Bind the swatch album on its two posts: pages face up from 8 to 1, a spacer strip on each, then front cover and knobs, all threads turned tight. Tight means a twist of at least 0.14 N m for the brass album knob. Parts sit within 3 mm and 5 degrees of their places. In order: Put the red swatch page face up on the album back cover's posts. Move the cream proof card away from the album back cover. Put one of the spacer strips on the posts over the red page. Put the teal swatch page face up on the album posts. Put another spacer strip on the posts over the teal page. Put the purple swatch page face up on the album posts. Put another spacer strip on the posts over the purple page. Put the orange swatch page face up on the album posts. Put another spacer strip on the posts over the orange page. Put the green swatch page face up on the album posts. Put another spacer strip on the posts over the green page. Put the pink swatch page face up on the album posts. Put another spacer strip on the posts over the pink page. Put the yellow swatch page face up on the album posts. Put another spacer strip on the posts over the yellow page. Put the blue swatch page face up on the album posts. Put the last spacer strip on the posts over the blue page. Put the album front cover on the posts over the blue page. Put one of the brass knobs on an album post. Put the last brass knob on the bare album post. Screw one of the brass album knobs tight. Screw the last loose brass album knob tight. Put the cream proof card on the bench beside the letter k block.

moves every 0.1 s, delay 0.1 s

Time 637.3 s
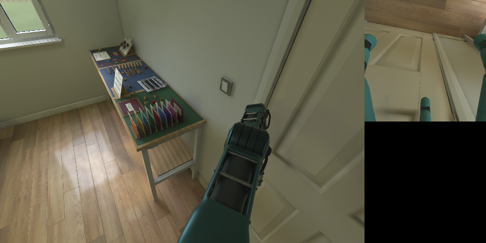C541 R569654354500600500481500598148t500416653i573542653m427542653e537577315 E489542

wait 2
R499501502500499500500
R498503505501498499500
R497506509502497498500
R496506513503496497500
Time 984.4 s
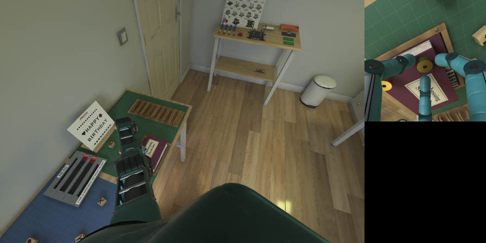C552 R440699345495599513465486593035t500474652i522513653m477513652e463619297 E448552

R500499500500445499500
R501500499500465499500
R500500500500486500500
hold
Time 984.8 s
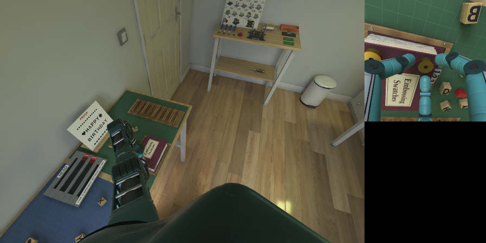C551 R440699345489599507417487555035t500474652i522513653m477513652e461621294 E448552

R500500500
hold
hold
R499500500500477500500
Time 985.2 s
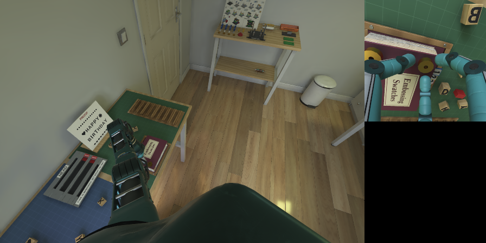C552 R440699345489599507417487554035t500474652i522513653m477513652e461621294 E448552

R500500501500453500500
R500500501500442500500
R500500501500441500500
R500500500500441500500
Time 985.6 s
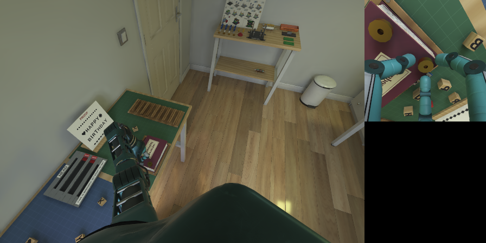C552 R440699345486599499401486494035t500474652i522513653m477513652e461625289 E448552

R500500500501441500500t500502500i498499500m502499500
R500500500501441500500t500502499i496498498m503498499
R500500500500441500500t500507498i491495496m508495497
R500501500500441500500t500501500i498499500m501500500
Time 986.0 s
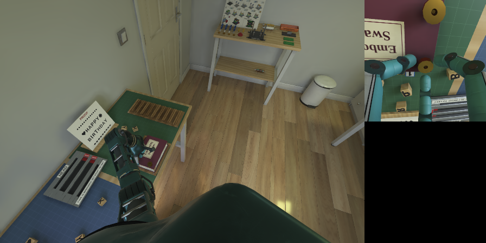C552 R440699345492599489440486421031t500476652i520512652m479512652e465633281 E448552

R500501500501442500500t500504499i495497499m504498499
R500501500501448500500t500506498i492495497m507496497
R500500500501457500500t500511496i486492493m514492494
R500500501500475500500t500509496m512493494
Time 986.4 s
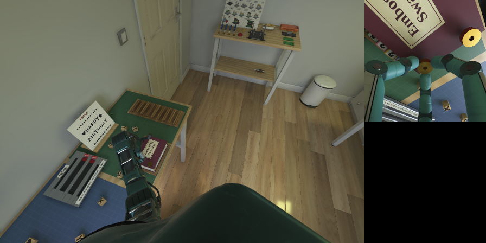C551 R439699345502599487513487402020t500481650i515509651m484509650e470637276 E448552

R500500501500491500500t500509496i487493493m512493494
hold
R500500501500504500500
R501500501500524500500
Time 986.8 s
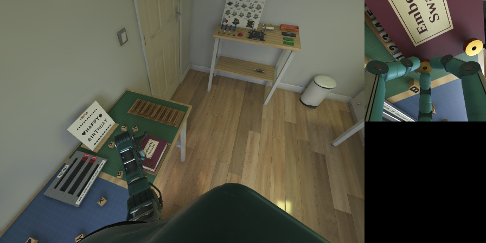C551 R439699345504599488527487405019t500482650i515509650m485509650e471637276 E448552

R501500501499547500500
R501500501499559500500
R501500501500560499500
R501500500500561499500
